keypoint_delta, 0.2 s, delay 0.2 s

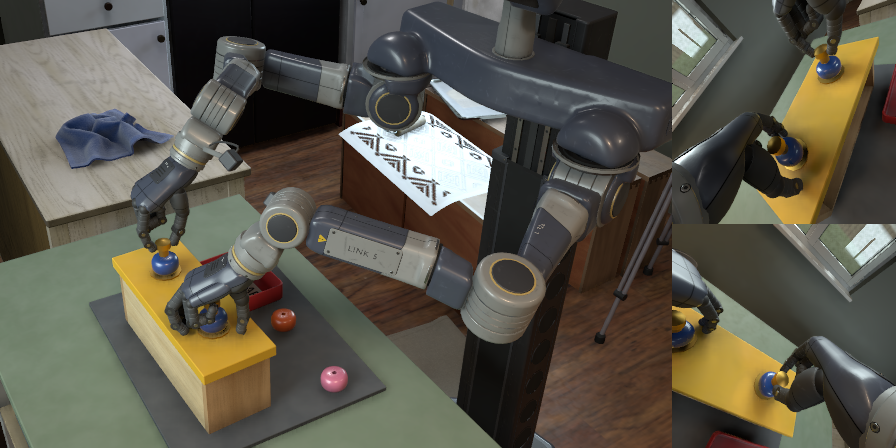R -257 759 1104, -1 100 0, -85 0 -52, 10, tips 15 31 124, 15 66 125, 7 45 63, -10 43 56, -22 42 51. L -161 805 954, -1 100 0, 100 1 -3, 68, tips 15 -5 124, 23 -89 125, 6 -88 125, -10 -40 66, -21 -39 60. Base. Camera 957, 2 54 84, 100 -3 0

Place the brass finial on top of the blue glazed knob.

R499501499505500503497500498t500498500i500501500m500500500r500500500l501499501 L500515500501500499501502500t500497500i500500500m501494502r500500500l500500499 B500500500
